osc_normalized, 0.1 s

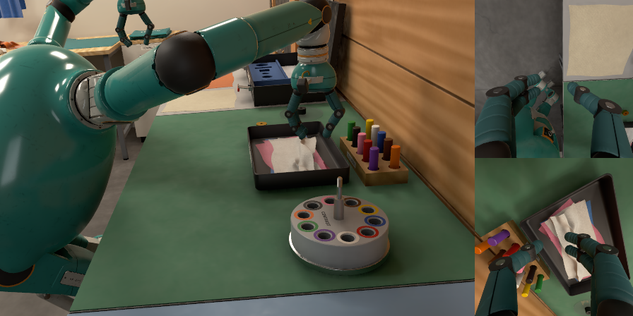R 392 -541 107, 2 -2 -100, -45 89 -2, 33, tips 0 -25 145, 12 25 147, -12 25 146. L 426 245 232, 1 0 -100, 71 -71 0, 42, tips 0 30 146, 12 -29 147, -12 -29 146. Base. Camera -277 -1098 433, 58 71 -40, 75 -65 -7

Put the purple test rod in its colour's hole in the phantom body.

[0.018, -0.029, 0.012, 0.012, 0.008, -0.086, 0.72, 0.000, 0.000, 0.000, 0.000, 0.000, 0.000, 0.000, -0.009, 0.001, 0.000, 0.000, 0.000, 0.000, 0.000, 0.000, 0.33, 0.000, 0.000, 0.000, 0.000, 0.000, 0.000, 0.000, 0.000, 0.000, 0.000, 0.000, 0.000]
